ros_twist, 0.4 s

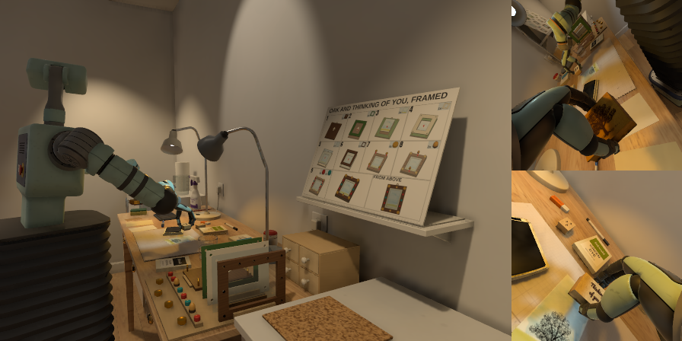R 516 -32 69, 1 0 -100, 99 -12 1, 29, tips 13 18 104, 17 59 106, 4 59 105. L 460 360 139, 0 -1 -100, -8 100 -1, 57, tips 13 -6 104, 17 -75 106, 4 -75 106. Base. Camera -199 -1316 445, 66 74 -9, 74 -67 -1

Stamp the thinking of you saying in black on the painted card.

right_twist: {linear: {x: -0.003, y: 0.000, z: -0.039}, angular: {x: 0.00, y: 0.00, z: 0.00}}
right_gripper: {position: 0.014}
right_thumb: {thumb_x: 0.000, thumb_y: 0.000, thumb_z: 0.000}
right_index: {index_x: 0.000, index_y: 0.000, index_z: 0.000}
right_middle: {middle_x: 0.000, middle_y: 0.000, middle_z: 0.000}
left_twist: {linear: {x: 0.000, y: 0.000, z: 0.000}, angular: {x: 0.00, y: 0.00, z: 0.00}}
left_gripper: {position: 0.042}
left_thumb: {thumb_x: 0.000, thumb_y: 0.000, thumb_z: 0.000}
left_index: {index_x: 0.000, index_y: 0.000, index_z: 0.000}
left_middle: {middle_x: 0.000, middle_y: 0.000, middle_z: 0.000}
cmd_vel: {linear: {x: 0.000, y: 0.000}, angular: {z: 0.000}}
